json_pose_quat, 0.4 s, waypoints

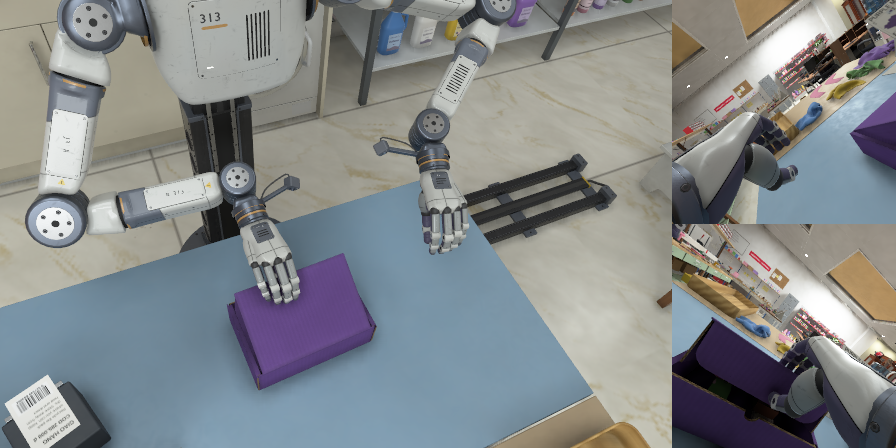R 469 -43 942, 57 2 -82, 82 2 57, 42, tips 16 19 124, 21 76 125, 4 76 125, -13 75 121, -27 72 109. L 514 243 1007, 52 -17 -84, -81 23 -54, 32, tips 14 -24 125, 21 -70 126, 4 -71 126, -12 -71 121, -28 -73 109. Base. Camera 916 -237 1856, -49 31 -81, 42 90 9
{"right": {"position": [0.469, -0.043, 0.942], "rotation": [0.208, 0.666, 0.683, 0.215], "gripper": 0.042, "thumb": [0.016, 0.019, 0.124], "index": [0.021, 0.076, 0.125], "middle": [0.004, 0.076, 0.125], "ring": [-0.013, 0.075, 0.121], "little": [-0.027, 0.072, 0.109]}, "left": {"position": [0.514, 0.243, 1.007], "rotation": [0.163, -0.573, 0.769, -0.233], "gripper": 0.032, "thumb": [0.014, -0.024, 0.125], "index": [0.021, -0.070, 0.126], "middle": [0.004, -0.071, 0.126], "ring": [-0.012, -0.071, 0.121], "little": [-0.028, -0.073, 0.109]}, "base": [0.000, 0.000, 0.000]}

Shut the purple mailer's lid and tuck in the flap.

{"right": {"position": [0.469, -0.043, 0.940], "rotation": [0.207, 0.667, 0.683, 0.213], "gripper": 0.040, "thumb": [0.016, 0.020, 0.124], "index": [0.021, 0.074, 0.125], "middle": [0.004, 0.073, 0.125], "ring": [-0.013, 0.074, 0.121]}, "left": {"position": [0.512, 0.234, 1.007], "rotation": [0.143, -0.510, 0.822, -0.208], "thumb": [0.015, -0.024, 0.125]}}
